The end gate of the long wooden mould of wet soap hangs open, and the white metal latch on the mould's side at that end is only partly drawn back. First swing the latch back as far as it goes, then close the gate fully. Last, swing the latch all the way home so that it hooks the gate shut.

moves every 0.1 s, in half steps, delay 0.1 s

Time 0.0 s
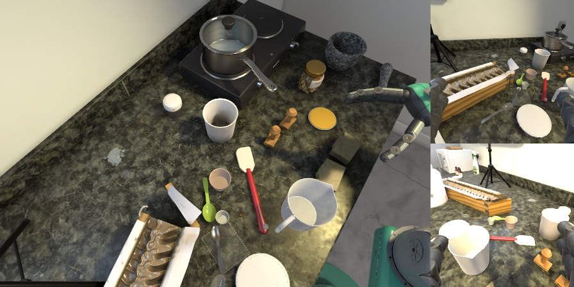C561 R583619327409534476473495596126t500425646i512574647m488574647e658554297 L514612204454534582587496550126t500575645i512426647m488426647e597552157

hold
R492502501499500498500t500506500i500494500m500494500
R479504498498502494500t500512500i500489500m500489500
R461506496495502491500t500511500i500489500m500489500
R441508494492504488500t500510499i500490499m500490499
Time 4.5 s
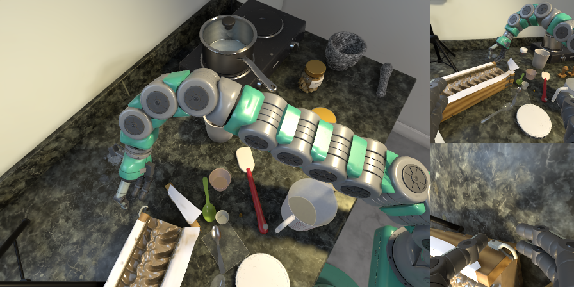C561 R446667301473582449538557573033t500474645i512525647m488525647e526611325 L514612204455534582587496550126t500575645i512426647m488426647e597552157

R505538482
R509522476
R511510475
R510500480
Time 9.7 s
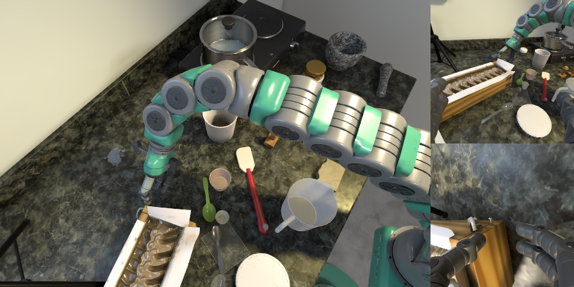C561 R457665306477586455541551576036t500472646i512525647m488524647e533598321 L514612204454534582587496550126t500575645i512426647m488426647e597552157

R476506472510502497500
R490518474
R496522489502500499500t500501500
R499528498
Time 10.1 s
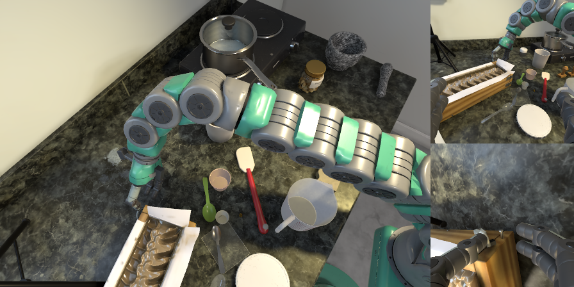C561 R453668301479589460542545579034t500474645i512525647m488524647e530601317 L514612204455534582587496550126t500575645i512426647m488426647e597552157

R501530504
R501526504
R501520502
R501516502
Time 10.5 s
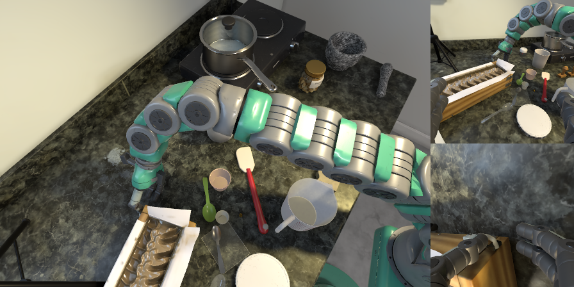C561 R453673302479589460542545579033t500474645i512525647m488524647e529603317 L514612204455534582587496550126t500575645i512426647m488426647e597552157

R501516502
R500520500
R499518498t500502500
R499516498t500503500
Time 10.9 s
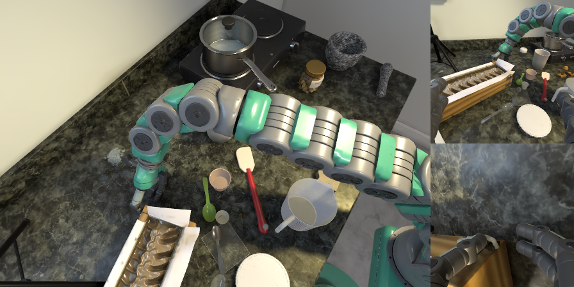C561 R453675302478589459542546578035t500472645i512525647m488524647e530603317 L514612204455534582587496550126t500575645i512426647m488426647e597552157

hold
Rt500504500
Rt500503501i500502500m500502500
R499508496t500497501i500507500m500508500
R497494497t500489501i500513500m500513500
R494472500502502499500t500481500i500516500m500517500
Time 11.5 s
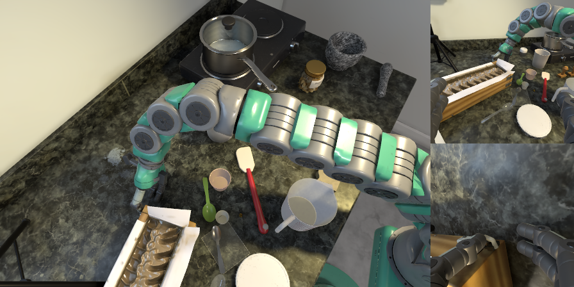C561 R453675302478589459542546578040t500472646i512528647m488528647e529603317 L514612204454534582587496550126t500575645i512426647m488426647e597552157

R488446508498506501500t500477499i500518500m500518500
R484428516494510502500t500480499i500519500m500519500
R481420519493514504500t500483499i500519499m500519499
R487414525494518506500t500484500i500519499m500519499
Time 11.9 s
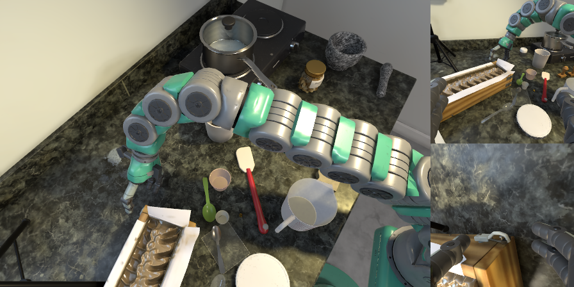C561 R450660305473587458546550573091t500445645i512552647m488552647e530600320 L514612204455534582587496550126t500575645i512426647m488426647e597552157

R499414523491522505500t500483500i500518500m500518500
R508416525491524505500t500487501i500516500m500515500
R512424525494524506500t500493501m500510500
R512440517496520506500t500496500
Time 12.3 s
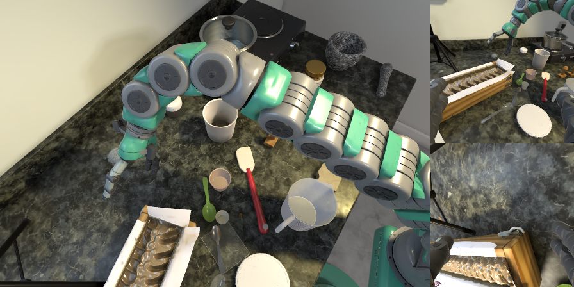C561 R450644310464584459555555563126t500428646i512572647m488571647e537588321 L514612204455534582587496550126t500575645i512426647m488426647e597552157

R510456511497514503500t500497499
R505480509t500498499
R501492504500502500500
hold
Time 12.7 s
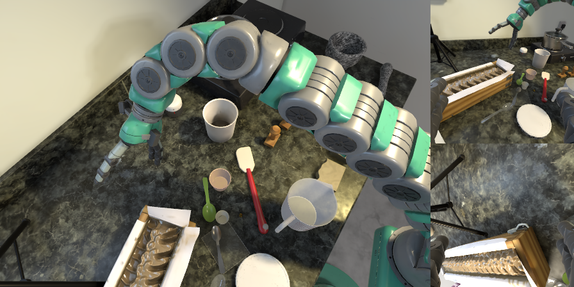C561 R452636312459582460559557557126t500425646i512574647m488574647e540583320 L514612204455534582587496550126t500575645i512426647m488426647e597552157

hold
hold
hold
hold
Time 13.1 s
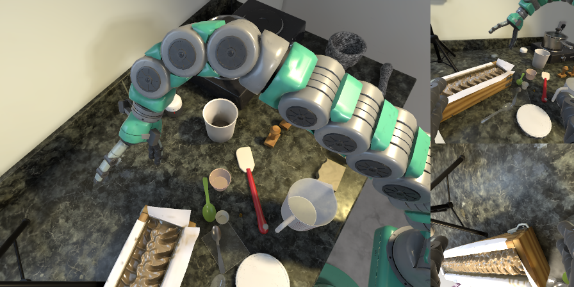C561 R452636312459582460559557557126t500425645i512574647m488574647e540583320 L514612204455534582587496550126t500575645i512426647m488426647e597552157

hold
hold
hold
hold
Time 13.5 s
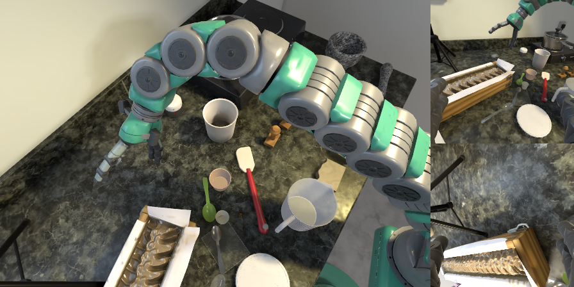C561 R452636312459582460559557557126t500425645i512574647m488574647e540583320 L514612204455534582587496550126t500575645i512426647m488426647e597552157

done
